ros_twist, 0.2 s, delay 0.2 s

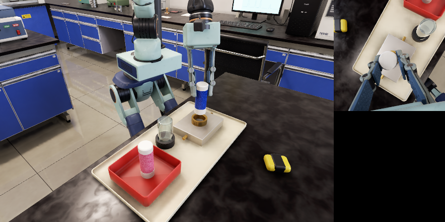R 523 -127 153, 32 -20 -93, -54 -84 -1, 34. Camera 905 -546 445, -67 50 -55, 61 79 -1

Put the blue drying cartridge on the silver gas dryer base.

twist: {linear: {x: -0.001, y: 0.001, z: -0.032}, angular: {x: 0.01, y: 0.00, z: 0.01}}
gripper: {position: 0.000}
